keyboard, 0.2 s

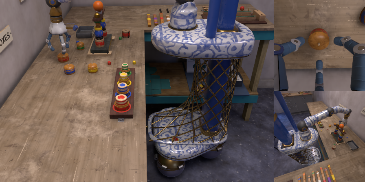R -412 609 1342, -2 100 -1, -52 -2 -85, 71, tips 0 -44 146, 38 22 147, -38 22 147. Base. Camera 1517, -1 55 83, 100 2 0

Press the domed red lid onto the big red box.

> f13 w1
